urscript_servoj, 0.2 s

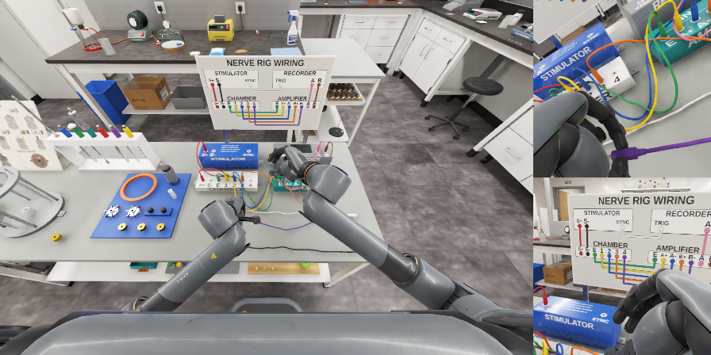R joints 9 37 -40 128 3 -47 77, 524 -21 213, 25 62 -74, 96 -5 28, 27, tips 17 25 123, 25 69 124, 6 69 124, -13 40 67. L joints -6 27 -45 126 -9 -80 58, 412 89 59, -7 -11 -99, -99 -10 8, 0, tips 16 -36 107, 25 -56 108, 6 -45 64, -14 -43 57. Torso joints 714. Base. Head 0 52. Camera 125 0 662, 62 0 -79, 0 -100 0
servoj([0.1536, 0.6533, -0.7024, 2.2265, 0.0487, -0.8242, 1.3391]) # right
rq_move(183) # right
set_thumb([0.017, 0.025, 0.123]) # right
set_index([0.025, 0.069, 0.124]) # right
set_middle([0.006, 0.069, 0.124]) # right
set_ring([-0.013, 0.040, 0.067]) # right
servoj([-0.0990, 0.4706, -0.7860, 2.2044, -0.1581, -1.3956, 1.0142]) # left
rq_move(255) # left
set_thumb([0.016, -0.036, 0.107]) # left
set_index([0.025, -0.056, 0.108]) # left
set_middle([0.006, -0.045, 0.064]) # left
set_ring([-0.014, -0.043, 0.057]) # left
set_torso([0.714])
set_base([0.000, 0.000, 0.0000])
set_head([-0.0003, 0.9067])

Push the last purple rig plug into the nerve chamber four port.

set_middle([0.006, 0.069, 0.125]) # right
servoj([-0.1061, 0.4676, -0.6526, 2.2673, 0.0624, -1.4362, 0.9651]) # left
set_thumb([0.019, -0.045, 0.103]) # left
set_index([0.024, -0.048, 0.104]) # left
set_ring([-0.013, -0.043, 0.057]) # left
set_base([0.000, 0.000, 0.0001])
